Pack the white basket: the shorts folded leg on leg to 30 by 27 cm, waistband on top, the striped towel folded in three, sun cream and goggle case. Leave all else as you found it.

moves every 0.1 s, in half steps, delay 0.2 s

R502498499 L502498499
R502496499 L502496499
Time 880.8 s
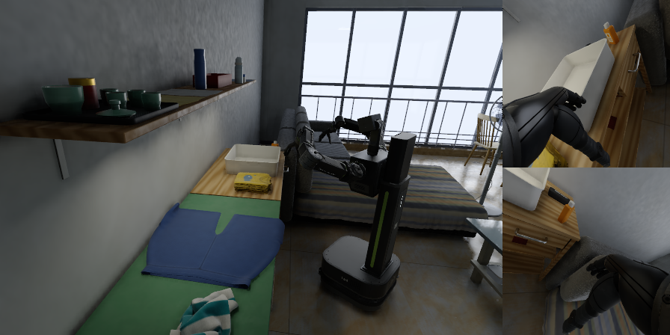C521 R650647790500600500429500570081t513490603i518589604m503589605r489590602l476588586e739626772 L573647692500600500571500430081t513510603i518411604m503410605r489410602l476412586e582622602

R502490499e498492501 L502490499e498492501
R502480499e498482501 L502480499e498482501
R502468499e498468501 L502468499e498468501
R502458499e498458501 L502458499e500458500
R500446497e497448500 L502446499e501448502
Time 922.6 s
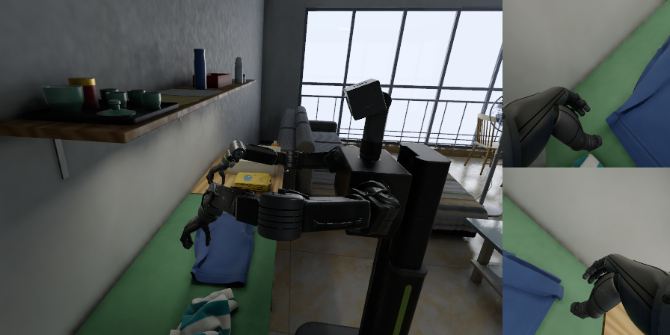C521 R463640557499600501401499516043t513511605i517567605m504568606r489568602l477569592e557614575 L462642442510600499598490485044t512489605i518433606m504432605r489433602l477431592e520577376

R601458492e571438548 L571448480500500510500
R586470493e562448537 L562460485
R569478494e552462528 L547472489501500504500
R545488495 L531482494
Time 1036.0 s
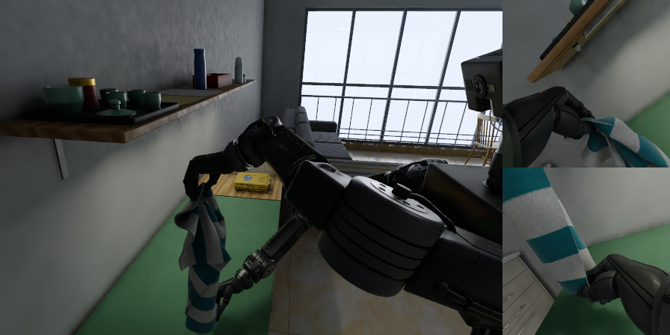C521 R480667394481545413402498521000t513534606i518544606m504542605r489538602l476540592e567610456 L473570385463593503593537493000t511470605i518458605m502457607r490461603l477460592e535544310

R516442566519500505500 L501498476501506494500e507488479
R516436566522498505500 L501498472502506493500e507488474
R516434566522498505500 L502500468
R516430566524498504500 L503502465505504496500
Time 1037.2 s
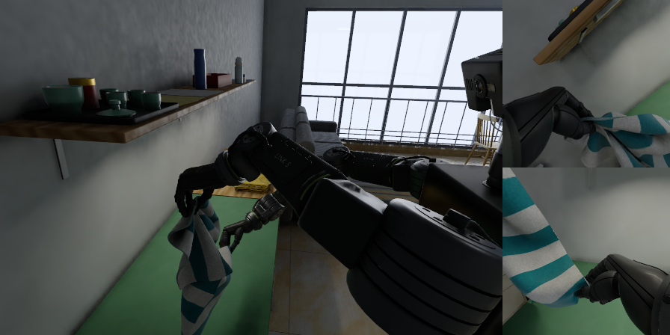C521 R486638425477571433403485517000t513534606i518544606m504542605r489538602l476540592e580584481 L472572371471595510594530487000t511470605i518458605m502457607r490461603l477460592e538543294

R507416525530500502500 L500514449505506496500
R506414521530500502500 L501516446505506496500
R506412518531500501500 L500522444503506498500
R505408516531500501500 L499526440503506498500
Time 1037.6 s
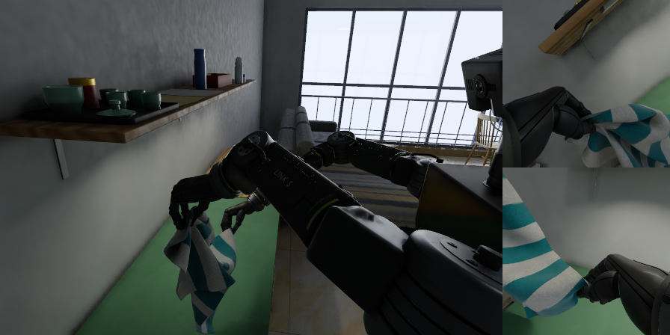C521 R487625431477580444403481514000t513534606i518544606m504542605r489538602l476540592e583570483 L472574364473595513595529484000t511470605i518458605m502457607r490461603l477460592e539545286

R501406514532500502500 L497530438503506498500
R501406514532500502500 L498532436505506496500
R499404511532502502500 L498536436503506498500
R497402510532502502500e500442484 L499538434503506498500
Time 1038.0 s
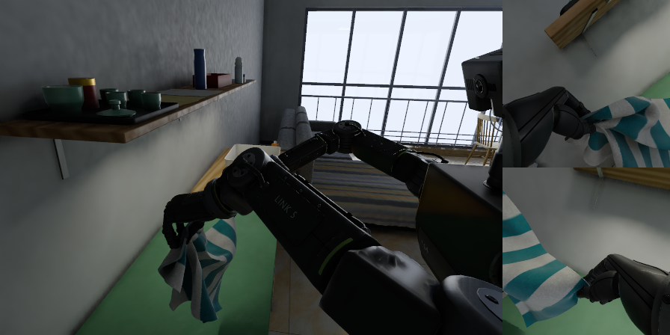C521 R487611434476588458403478511000t513534606i518544606m504542605r489538602l476540592e585561483 L471578355475595516594528482000t511470605i518458605m502457607r490461603l477460592e542549278

R498406507532502502500 L498538436502506496500
R498412504530502502500 L499536440502506496500
R498428501526502500500 L499530450
R499442498520502500500 L500524462502504499500
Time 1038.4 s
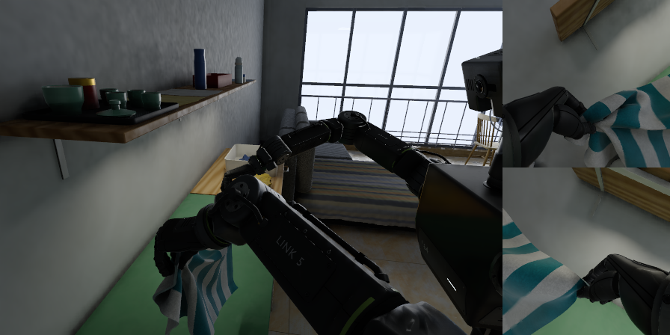C521 R486597436474593474403475508000t513534606i518544606m504541605r489538602l476540592e586553482 L471584345477596518594527479000t511470605i518458605m502457607r490461603l477460592e545554270

R500464500513500500500 L501516476
hold
hold
R503496500
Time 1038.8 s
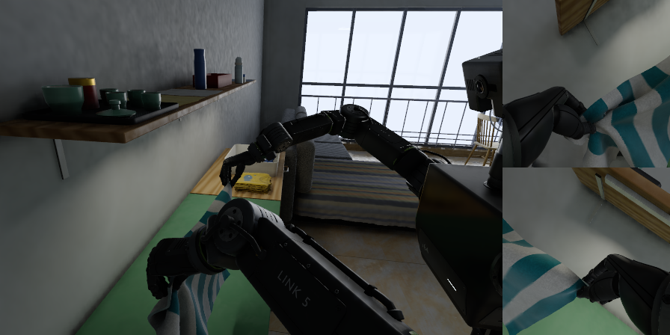C521 R486589437474595484403475506000t513534606i518544606m504541605r489538602l476540592e586547480 L470588339478596519594526477000t511470605i518458605m502457607r490461603l477460592e548558265

hold
hold
hold
hold
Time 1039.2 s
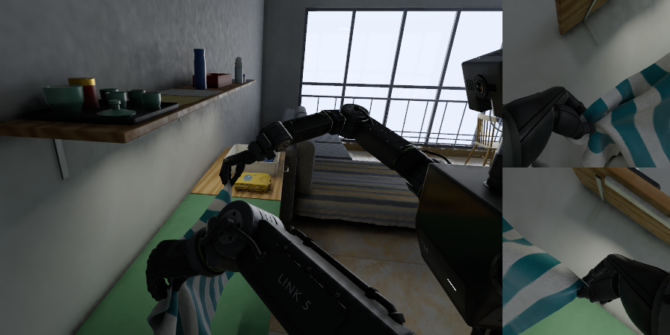C521 R486588437474595485403474506000t513534606i518544606m504541605r489538602l476540592e586547479 L470588339478596519594526477000t511470605i518458605m502457607r490461603l477460592e548558264

hold
hold
hold
hold
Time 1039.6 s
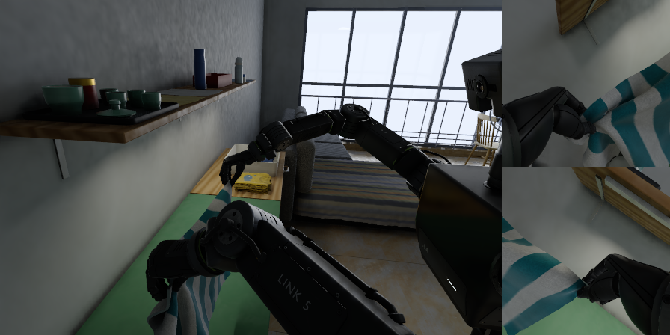C521 R486588437474595485404474506000t513534606i518544606m504541605r489538602l476540592e586547479 L470588339478596519594526477000t511470605i518458605m502457607r490461603l477460592e548558264

hold
hold
hold
hold
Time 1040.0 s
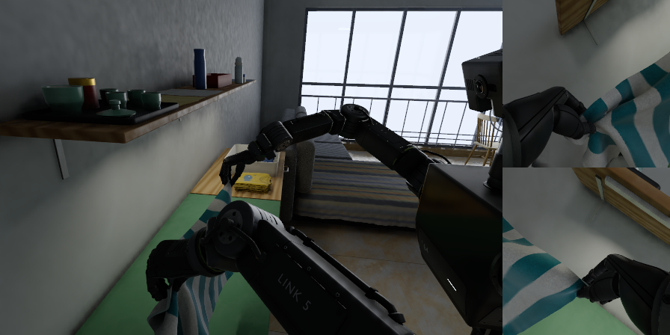C521 R486588437474595485404474506000t513534606i518544606m504541605r489538602l476540592e586547479 L470588339478596519594526477000t511470605i518458605m502457607r490461603l477460592e548558264

hold
hold
hold
hold
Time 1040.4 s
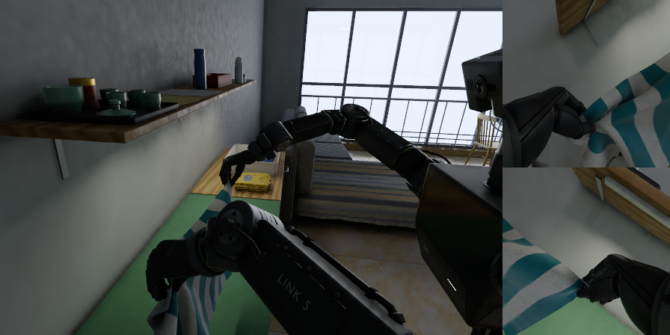C521 R486588437474595485404474506000t513534606i518544606m504541605r489538602l476540592e586547479 L470588339478596519594526477000t511470605i518458605m502457607r490461603l477460592e548558264

hold
hold
hold
hold
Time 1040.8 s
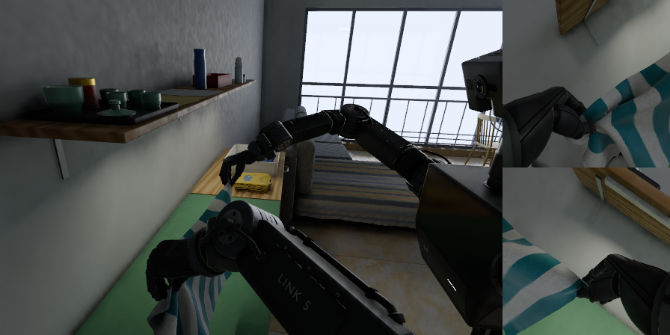C521 R486588437474595485404474506000t513534606i518544606m504541605r489538602l476540592e586547479 L470588339478596519594526477000t511470605i518458605m502457607r490461603l477460592e548558264

hold
hold
hold
Lt507459475i496523487m502515491
